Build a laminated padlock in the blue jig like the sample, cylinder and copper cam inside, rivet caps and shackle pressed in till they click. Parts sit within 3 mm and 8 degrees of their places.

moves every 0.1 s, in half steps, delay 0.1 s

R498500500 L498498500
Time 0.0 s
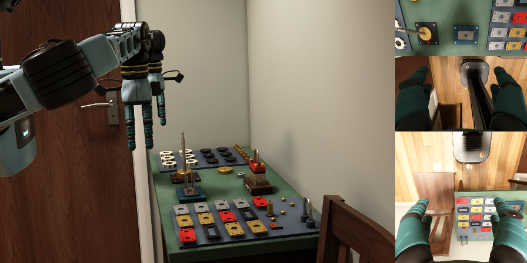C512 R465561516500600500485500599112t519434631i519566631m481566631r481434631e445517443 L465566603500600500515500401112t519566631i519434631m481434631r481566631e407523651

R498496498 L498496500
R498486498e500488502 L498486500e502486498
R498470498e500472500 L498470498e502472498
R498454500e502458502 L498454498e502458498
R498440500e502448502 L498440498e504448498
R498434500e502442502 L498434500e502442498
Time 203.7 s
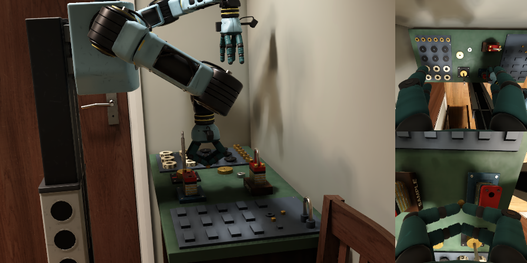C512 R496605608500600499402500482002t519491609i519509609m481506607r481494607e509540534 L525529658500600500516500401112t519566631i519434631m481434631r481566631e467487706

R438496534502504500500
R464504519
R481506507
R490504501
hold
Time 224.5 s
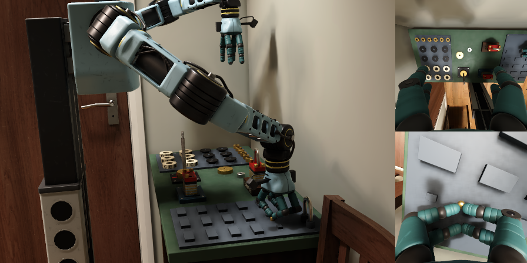C512 R545625546500600500449500586002t519491609i519509609m481507608r481494608e498536495 L525529658500600500516500401112t519566631i519434631m481434631r481566631e467487706

R435470559500460500500t500504498i500494497
R426470568500456500500i500494496m500496497r500504497
R423468571500454500500
R421468573500452500500t500505497i500492495m500495497r500505497
R421468573500452502500
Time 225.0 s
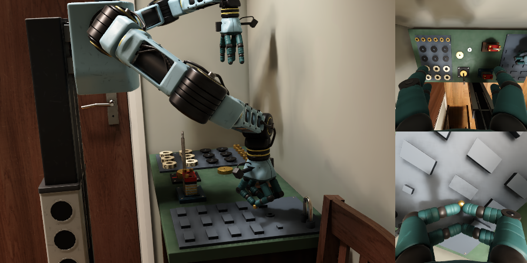C512 R532619558501600500427500569002t519491609i519509609m481506607r481494608e499536495 L525529658500600500516500401112t519566631i519434631m481434631r481566631e467487706

R421470573500452502500e520504530
R421470573500452502500
R421470573500452500500
R421468573500452500500
R421470573500452500500
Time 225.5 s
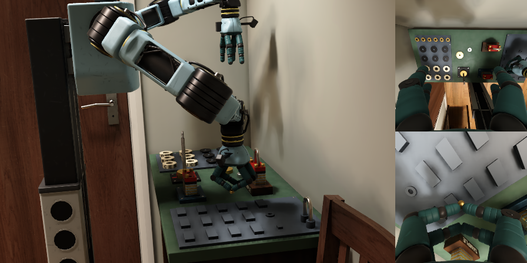C512 R516613574500600500408500540002t519491609i519509610m481506608r481494608e503537502 L525529658500600500516500401112t519566631i519434631m481434631r481566631e467487706

R421468573500452500500
R421468573500452502500
R421468573500452502500
R423472571500454502500
R430476564500458500500
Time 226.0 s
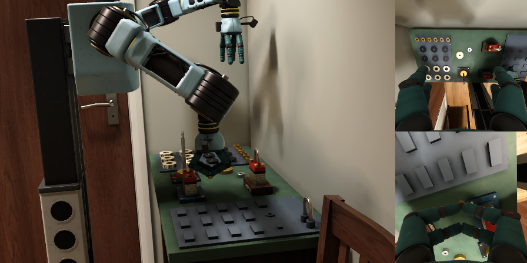C512 R502608587500600500401500510002t519491609i519509610m481506608r481494608e506539512 L525529658500600500516500401112t519566631i519434631m481434631r481566631e467487706

R439482555500462500500
R455492538500472500500
R471502526
R483506512502492500500
R493506505502496500500
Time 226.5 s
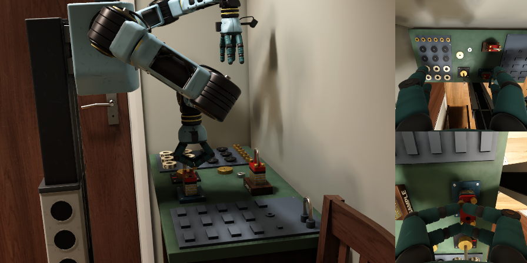C512 R491605599500600499401500486002t519491609i519509610m481506608r481494608e508541525 L525529658500600500516500401112t519566631i519434631m481434631r481566631e467487706

R496502501
hold
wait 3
R499500496
hold
hold
